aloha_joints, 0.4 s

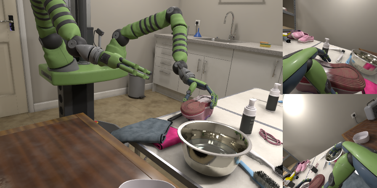R joints 3 33 -4 106 -59 -35 95, 751 -143 952, 29 87 -39, 95 -31 3, 118, tips 15 -28 141, 23 110 144, 6 110 144. L joints 16 54 18 98 4 -32 12, 820 148 778, 47 -57 -68, -85 -50 -17, 103, tips 16 17 143, 23 -100 144, 6 -101 144. Torso joints 364. Camera 1387 -665 1142, -72 61 -32, 63 78 6
[0.281, 0.939, 0.311, 1.706, 0.071, -0.564, 0.210, 0.87, 0.016, 0.017, 0.143, 0.023, -0.100, 0.144, 0.006, -0.101, 0.144, 0.059, 0.582, -0.075, 1.855, -1.030, -0.610, 1.665, 1.00, 0.015, -0.028, 0.141, 0.023, 0.110, 0.144, 0.006, 0.110, 0.144, 0.364]

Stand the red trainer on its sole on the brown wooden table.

[0.274, 0.964, 0.309, 1.694, 0.070, -0.579, 0.210, 0.77, 0.015, 0.013, 0.144, 0.023, -0.092, 0.144, 0.006, -0.092, 0.144, 0.059, 0.582, -0.075, 1.855, -1.030, -0.610, 1.666, 1.00, 0.015, -0.028, 0.141, 0.023, 0.110, 0.144, 0.006, 0.110, 0.144, 0.364]
